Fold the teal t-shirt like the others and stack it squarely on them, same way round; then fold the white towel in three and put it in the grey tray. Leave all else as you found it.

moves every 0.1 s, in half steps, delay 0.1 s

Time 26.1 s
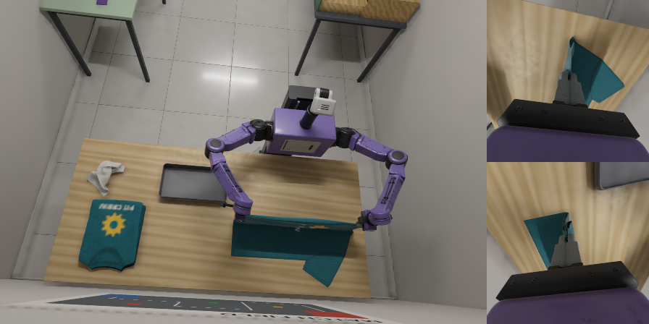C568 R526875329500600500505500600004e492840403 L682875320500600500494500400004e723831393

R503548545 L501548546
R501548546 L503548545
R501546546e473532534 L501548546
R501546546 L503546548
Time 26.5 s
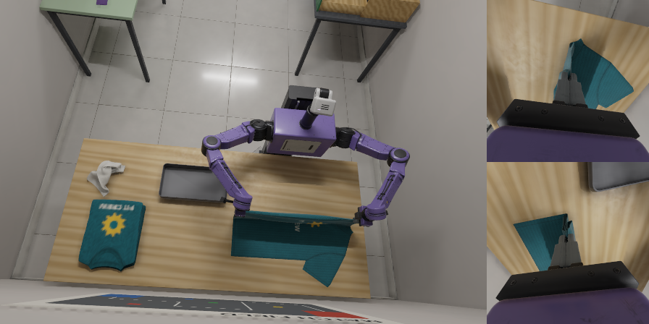C568 R527883336500600500505500600004e488844408 L683883327500600500494500400004e728834397

R503546548 L503546548
R503546548 L503546548
R502546550 L504546549e528534529
R501546549 L504546549
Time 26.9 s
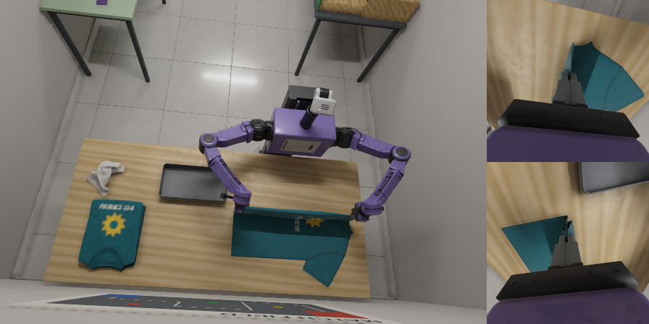C568 R527890343500600500505500600004e484848414 L683890334500600500494500400004e733838402

R501546549 L504546549
R503546548 L503546548
R503546548 L503546548
R503546548 L503546548
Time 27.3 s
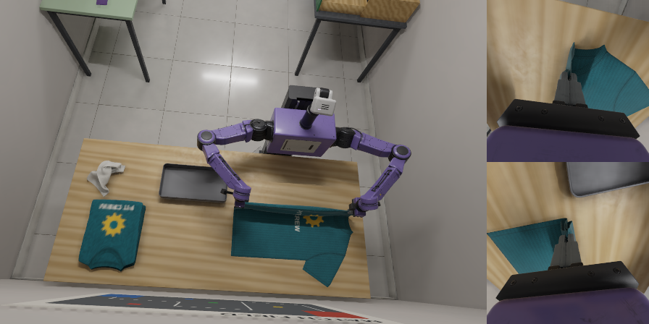C568 R527897350500600500505500600004e481852420 L684897341500600500494500400004e737843406

R503546548 L503546548
R503546548 L503546548
R503546548 L503546548
R503548548 L503546548
